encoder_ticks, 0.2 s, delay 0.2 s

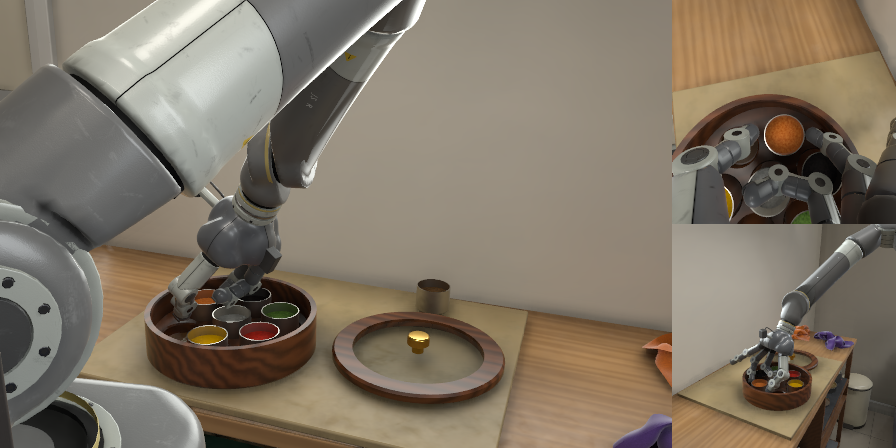R joints 46 53 50 109 -28 24 27, 651 60 66, 28 45 -85, 88 -48 3, 61, tips 0 -45 176, 30 126 155, 0 39 179, -30 -25 119. Torso joints 755. Base. Camera -248 -234 498, 94 12 -33, 14 -99 3
2571,2653,2616,3284,1735,2324,2356,61,0,-45,176,30,126,155,0,39,179,-30,-25,119,755,0,0,2048

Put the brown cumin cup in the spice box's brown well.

2571,2653,2616,3284,1735,2324,2355,62,0,-44,176,30,126,156,0,42,178,-30,-25,119,755,0,0,2048
